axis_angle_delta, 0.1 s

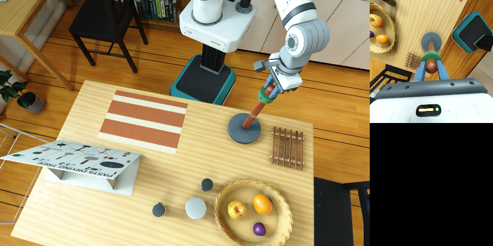R 477 439 1124, 0 0 -100, -71 -70 0, 29. Base. Camera 924 383 1719, -32 -20 -93, -50 87 -2

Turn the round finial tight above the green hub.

position: -0.1 -0.1 0.0; rotation: 0.00 0.00 -1.00 10.0; gripper: 0.0
